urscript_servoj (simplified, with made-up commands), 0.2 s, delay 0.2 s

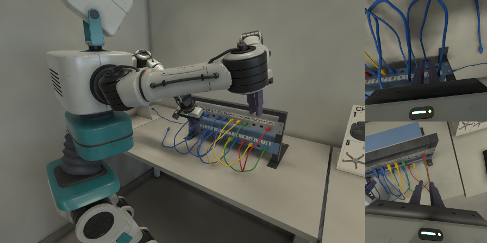R joints 110 58 -96 95 -89 90 -134, 534 -343 279, 25 -5 -97, -17 -99 0, 23. L joints 97 -1 -118 86 -111 71 111, 532 -14 85, 48 13 -87, -26 97 0, 13. Torso joints 339. Base. Camera -152 -754 530, 58 73 -36, 78 -62 0
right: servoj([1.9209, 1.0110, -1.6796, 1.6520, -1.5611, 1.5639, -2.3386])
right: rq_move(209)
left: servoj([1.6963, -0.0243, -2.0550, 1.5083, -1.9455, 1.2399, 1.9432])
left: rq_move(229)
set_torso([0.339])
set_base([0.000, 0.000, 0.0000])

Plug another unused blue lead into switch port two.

left: servoj([1.6822, -0.0232, -2.0622, 1.4893, -1.9545, 1.2235, 1.9317])
left: rq_move(255)
set_base([0.000, 0.000, -0.0001])
